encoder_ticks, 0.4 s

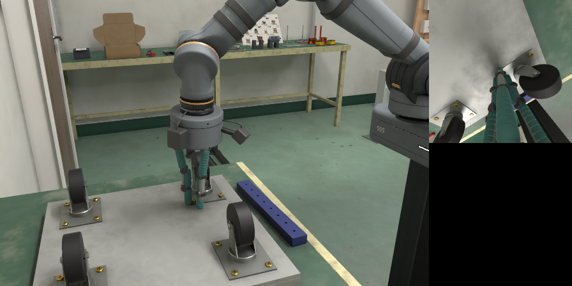R joints -38 51 44 89 -21 52 -32, 598 -28 825, 2 -10 -100, 17 -98 10, 19. Torso joints 695. Base. Camera 754 651 1215, -26 -90 -36, -96 29 -2
1620,2628,2553,3059,1810,2640,1683,19,695,0,0,2048

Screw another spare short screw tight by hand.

1639,2614,2533,3099,1830,2601,1507,0,695,0,0,2048
